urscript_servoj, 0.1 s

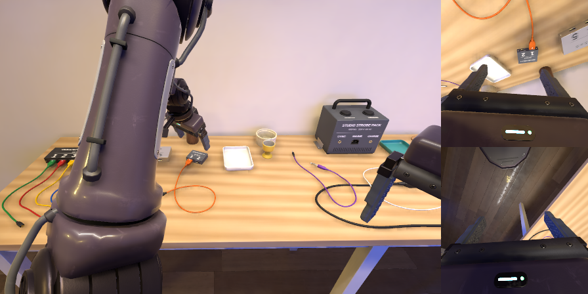R joints 148 2 -102 88 -84 58 173, 372 54 1160, 0 0 -100, 0 100 0, 110. L joints 151 17 120 101 30 24 160, 408 629 993, 34 20 -92, -32 94 9, 99. Torso joints 656. Camera 107 74 1386, 49 67 -56, 80 -60 0
servoj([2.5833, 0.0405, -1.7854, 1.5440, -1.4618, 1.0129, 3.0165]) # right
rq_move(0) # right
servoj([2.6327, 0.2928, 2.0899, 1.7637, 0.5309, 0.4163, 2.7905]) # left
rq_move(24) # left
set_torso([0.656])

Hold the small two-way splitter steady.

servoj([2.5979, 0.4119, 2.1234, 1.7336, 0.5032, 0.2252, 2.8130]) # left
rq_move(36) # left
